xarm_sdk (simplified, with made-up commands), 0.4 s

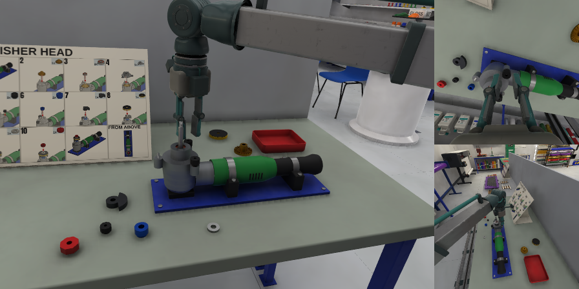R 739 -602 140, 0 0 -100, -95 -32 0, 23. Base. Camera 846 -4 403, -25 -86 -44, -97 25 7
arm.set_servo_cartesian([739.2, -601.9, 139.7, -179.9, -0.3, -71.5])
arm.set_gripper_position(204)
base.move(0.0, 0.0, 0.0)

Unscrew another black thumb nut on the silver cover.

arm.set_servo_cartesian([739.3, -602.0, 128.2, -179.7, 0.0, -134.2])
base.move(-0.2, 0.0, 0.0)
